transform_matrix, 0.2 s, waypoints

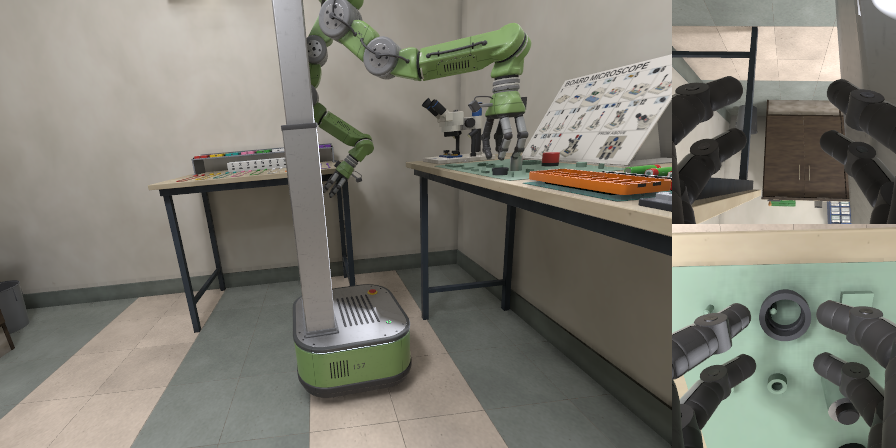R 389 -401 877, 0 1 -100, 7 100 1, 39, tips 18 -27 147, 18 28 147, -18 27 147, -18 -27 147. L -12 204 732, -67 8 -74, -11 -99 0, 50, tips 18 33 147, 18 -33 147, -18 -33 147, -18 33 147. Base. Camera -150 -1167 943, 11 96 -26, 99 -14 -8
right matrix: -0.998 0.066 -0.002 0.389 0.066 0.998 0.008 -0.401 0.003 0.008 -1.000 0.877; gripper: 0.039; thumb: 0.018 -0.027 0.147; index: 0.018 0.028 0.147; middle: -0.018 0.027 0.147; ring: -0.018 -0.027 0.147
left matrix: 0.736 -0.108 -0.668 -0.012 -0.077 -0.994 0.076 0.204 -0.672 -0.004 -0.740 0.732; gripper: 0.050; thumb: 0.018 0.033 0.147; index: 0.018 -0.033 0.147; middle: -0.018 -0.033 0.147; ring: -0.018 0.033 0.147
base: 0.000 0.000 0.000

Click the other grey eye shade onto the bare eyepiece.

right matrix: -0.998 0.067 0.002 0.389 0.067 0.998 0.000 -0.400 -0.002 0.000 -1.000 0.870; index: 0.018 0.027 0.147
left matrix: 0.741 -0.104 -0.664 -0.012 -0.078 -0.995 0.069 0.204 -0.667 0.001 -0.745 0.732; thumb: 0.018 0.033 0.146
base: 0.001 0.000 0.000
